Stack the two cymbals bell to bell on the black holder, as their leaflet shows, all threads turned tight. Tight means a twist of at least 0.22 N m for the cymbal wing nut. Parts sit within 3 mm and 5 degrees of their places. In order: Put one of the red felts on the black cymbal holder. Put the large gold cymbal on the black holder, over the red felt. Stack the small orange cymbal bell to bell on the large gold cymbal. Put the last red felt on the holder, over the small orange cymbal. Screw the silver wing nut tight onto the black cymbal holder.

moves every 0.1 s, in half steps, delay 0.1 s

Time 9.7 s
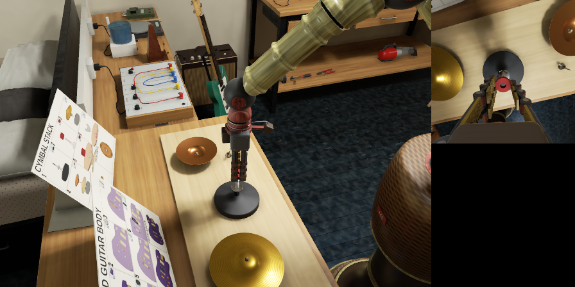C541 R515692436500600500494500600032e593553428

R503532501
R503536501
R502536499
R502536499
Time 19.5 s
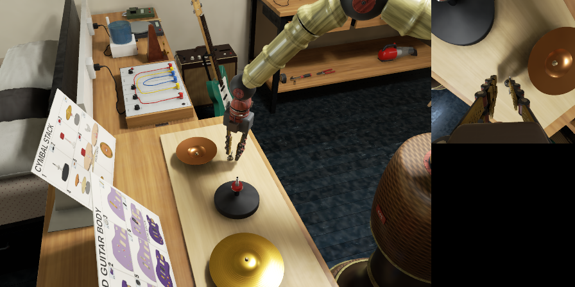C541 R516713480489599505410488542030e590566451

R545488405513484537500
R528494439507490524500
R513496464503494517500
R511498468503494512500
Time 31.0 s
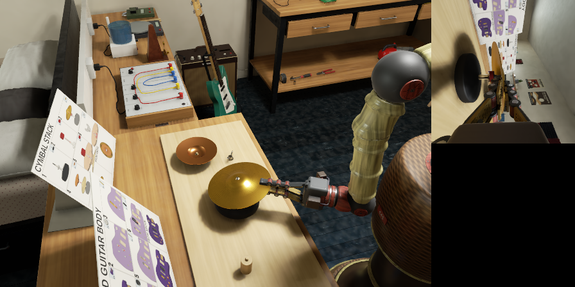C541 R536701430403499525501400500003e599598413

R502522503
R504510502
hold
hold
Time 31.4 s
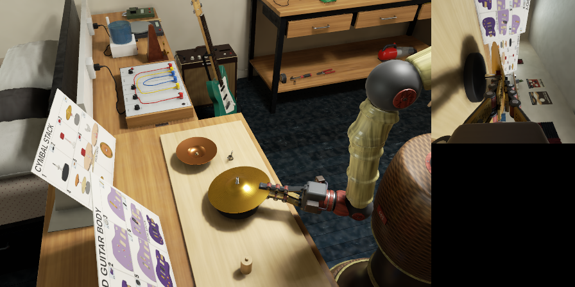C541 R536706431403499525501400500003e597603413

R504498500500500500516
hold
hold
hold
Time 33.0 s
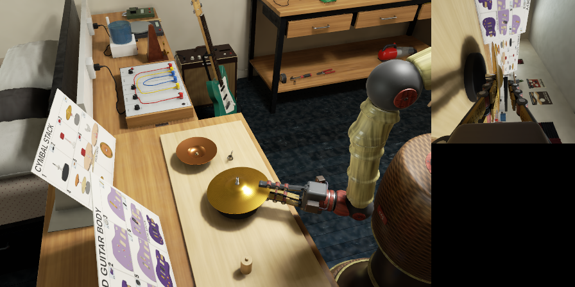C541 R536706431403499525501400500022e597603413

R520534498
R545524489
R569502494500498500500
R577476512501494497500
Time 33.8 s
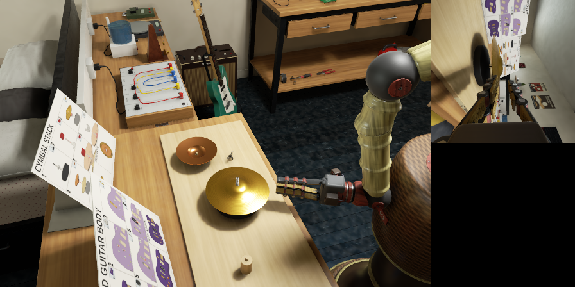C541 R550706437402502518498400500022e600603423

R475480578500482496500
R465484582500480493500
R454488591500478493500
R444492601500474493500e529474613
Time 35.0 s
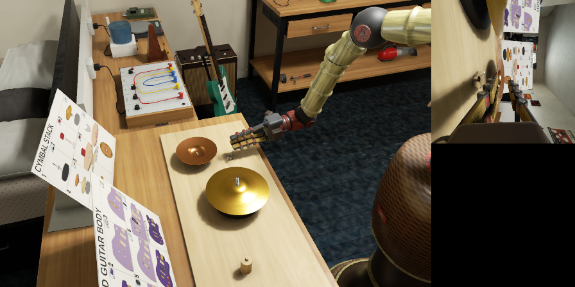C541 R514710494406516469485401495022e609601484

R455528518501496497500
R478512502
hold
hold
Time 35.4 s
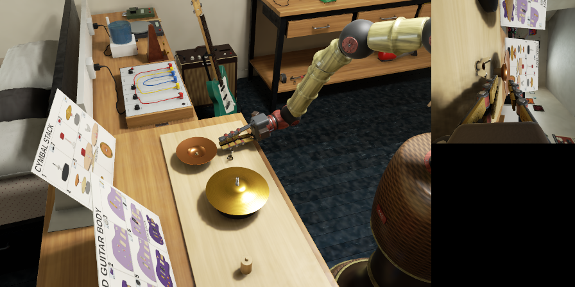C541 R506715498408517466484402494022e605611487

hold
hold
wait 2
R503494493
hold
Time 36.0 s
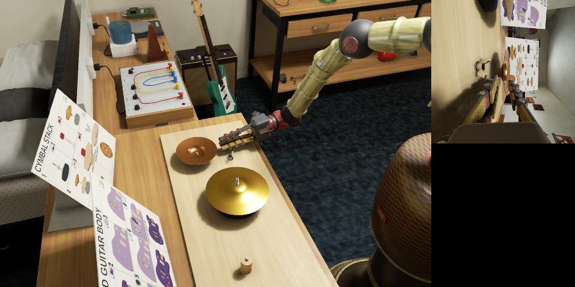C541 R506715498407517466484402494022e605610487

hold
hold
R487500494
R475504489
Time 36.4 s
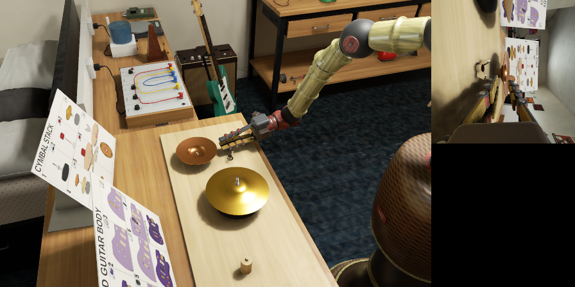C541 R506715497407517466484402494022e605610487

R465504484
R464502487
R463502485
R468504486
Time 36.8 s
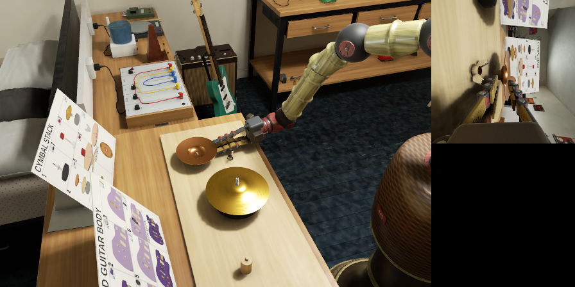C541 R500716495407517466484402494022e601613485

R480500491
hold
hold
hold
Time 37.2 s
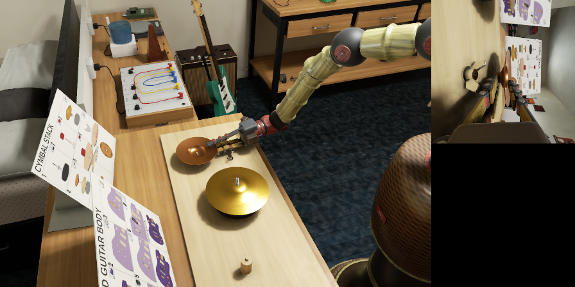C541 R495718493407517466484402494022e598614483

hold
hold
R502496499502500499478
hold
hold
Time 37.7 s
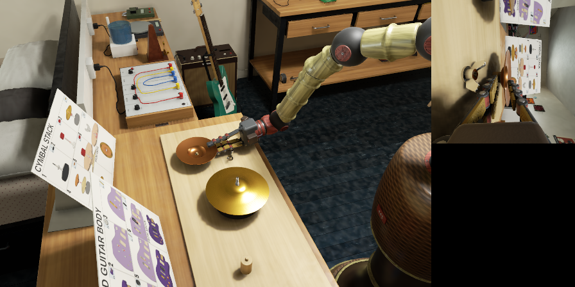C541 R495718494407518466483402494022e598614483

R502496496
hold
hold
hold
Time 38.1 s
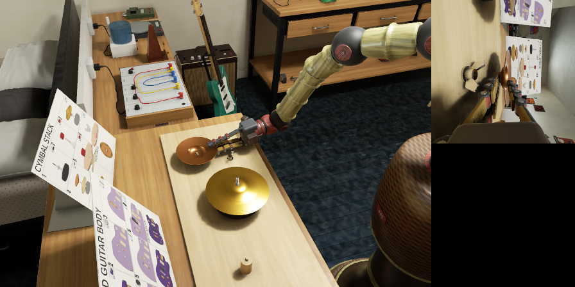C541 R495717493408518467483402494016e598614483

hold
hold
hold
R503498498500500500500
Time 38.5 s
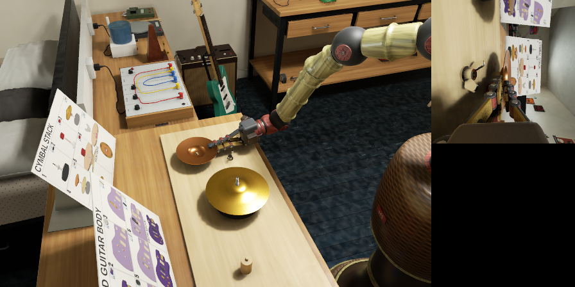C541 R495717493407518466483402494002e598614483

hold
hold
R505474497
R508450490
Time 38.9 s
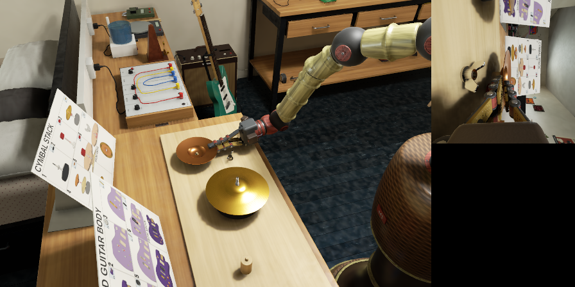C541 R495717493407517466484402494002e598614483

R524434467501498502500
R543440436501494502500
R557448417498494501500
R557452409498492501500
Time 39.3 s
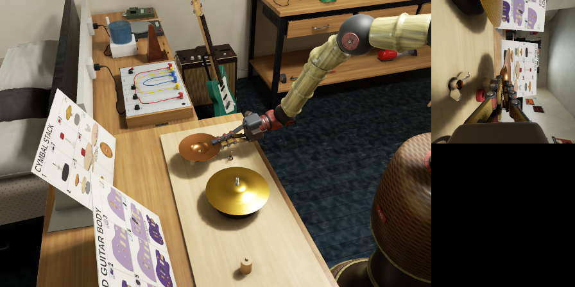C541 R500708487408518466483402493002e601603479

R561456407498490501500
R561458407499488503500
R561456407499488503500
R561456407499488503500
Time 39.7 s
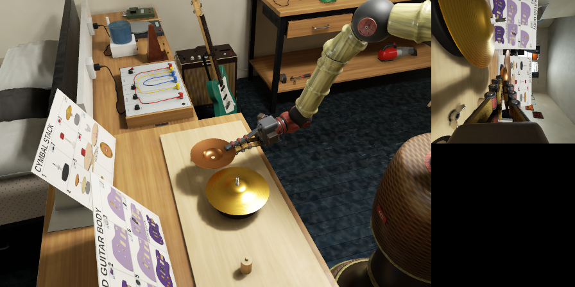C541 R512699469410518461483402493002e606590472

R563456406498488501500
R560460410498488501500
R549478426499490503500
R535498446499492503500
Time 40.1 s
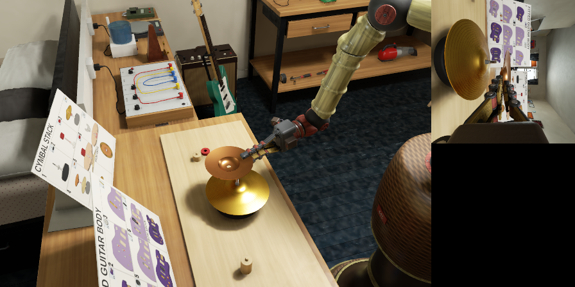C541 R524692451413519455483402492002e610579464

R518506473498494501500
hold
R502496499
hold
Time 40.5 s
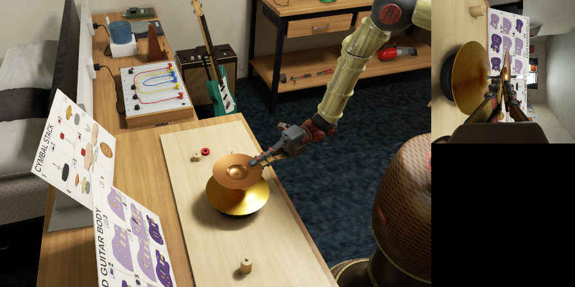C541 R529692444414518452484402492002e611579462

hold
hold
R501502497499500503500
R502508496
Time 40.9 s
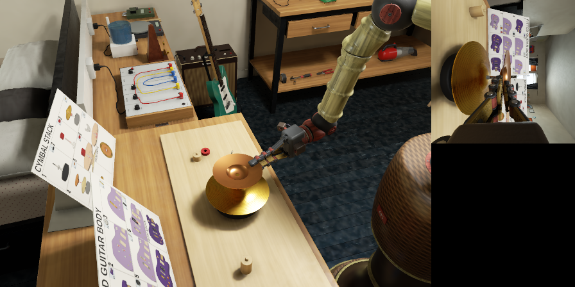C541 R529692444414518452484402491002e611579462

R502518496499500503500
R502522496
R502524499501500502500
R502524499
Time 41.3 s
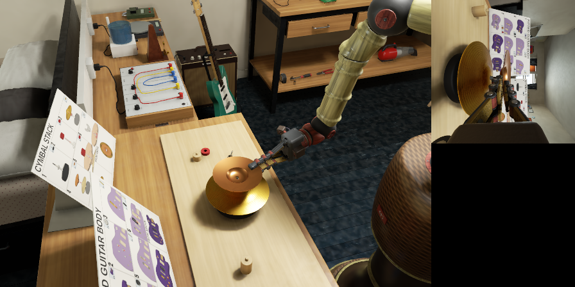C541 R529696444414517451485401492002e609583463

R502524499
R503522498
R503514498
hold
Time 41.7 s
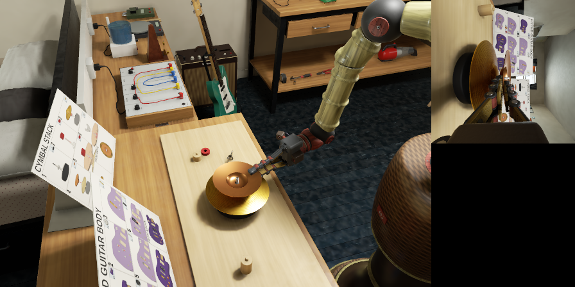C541 R529701444414516451486401492002e607588465

hold
hold
R501496497500498500510
hold
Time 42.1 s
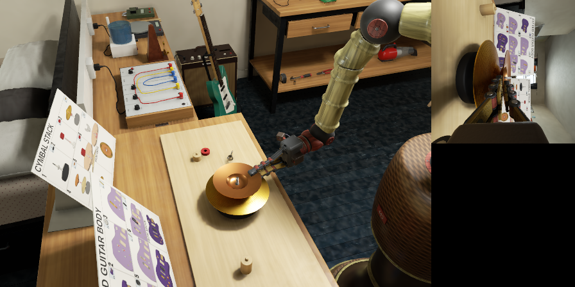C541 R529702444414517452485401491002e607589465

hold
hold
hold
hold
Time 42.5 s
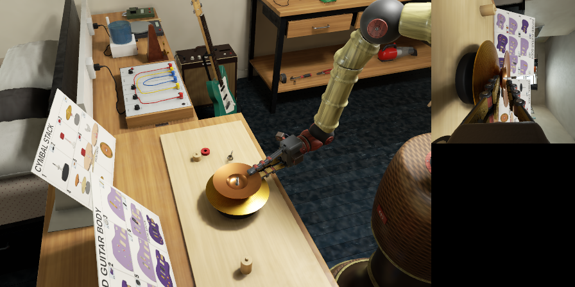C541 R528702444415517451485401491016e607589465

R507496500
R522492510
R540488520
R550486526
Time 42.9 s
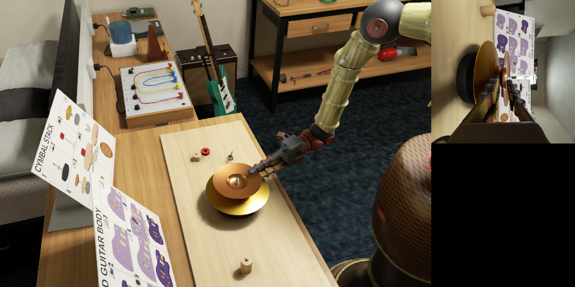C541 R530702445415517451485401491016e608589466

R548488522
R529492513
R511496503
hold
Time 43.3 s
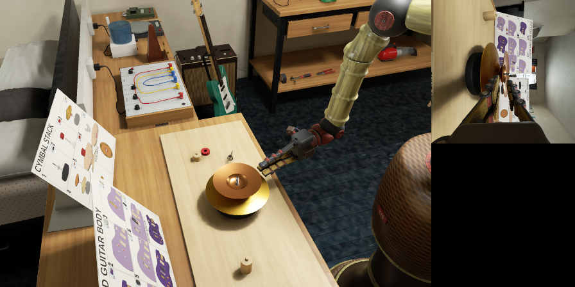C541 R539700450414517451485401491016e614586470

R501496497
hold
hold
hold
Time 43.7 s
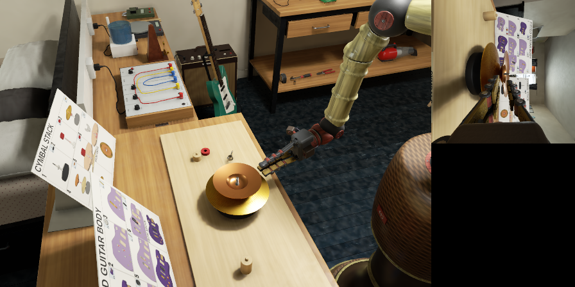C541 R538700450415517451485401491016e614586470

R504496500
hold
hold
hold
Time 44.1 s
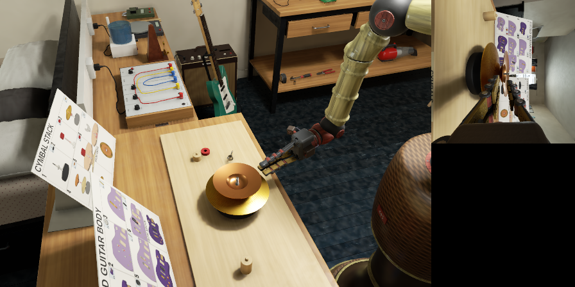C541 R539700450415517451485401491016e614586470

R495492510505510490531
R487486524512522477500
R477482532515540470500
R474488534511554468500
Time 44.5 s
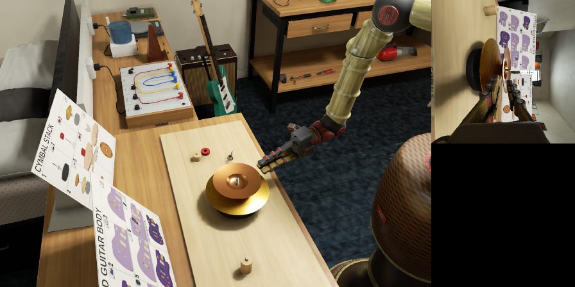C541 R537699452413525458478403489016e615580467

R471494534508564467500
R471498536505568469500
R471502536501568467500
R466504541497564464500
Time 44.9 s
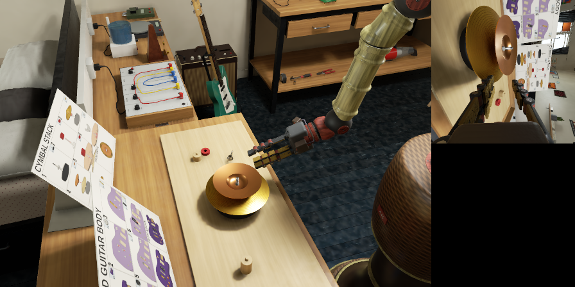C541 R531698460411546496454411498045e617566450

R449504552491550454500
R435512563485536444500
R422514573482522439500
R422518568480512440500
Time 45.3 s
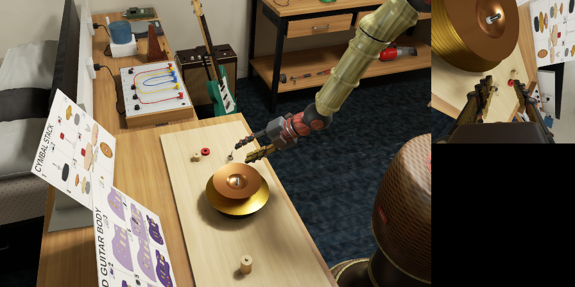C541 R522701470433571521433429522047e613559440

R427516565480506447500
R438516561481506453500
R447516555484506458500
R449518547487504463500
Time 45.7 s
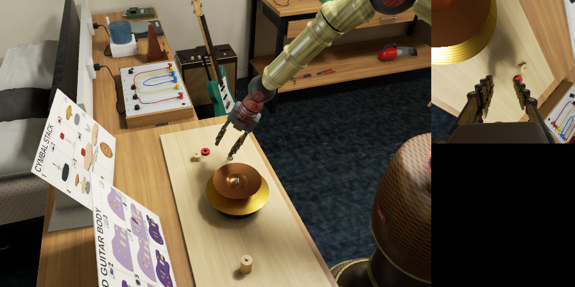C541 R506705483466593513413463534047e597564448

R449522543488502468500
R449526540490502471500
R452528536490502476500
R463534527493502481500
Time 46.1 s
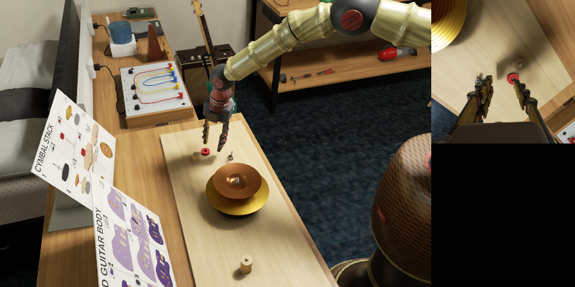C541 R495710492490599504408489538047e582581456

R474534518496502489500
R491520508
R498502501500500500500
hold
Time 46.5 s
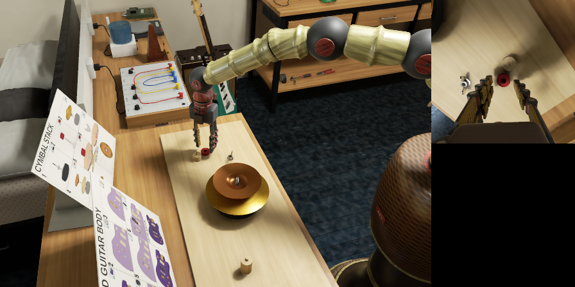C541 R488717497500600500408500539047e574598461

R503496498
hold
hold
hold
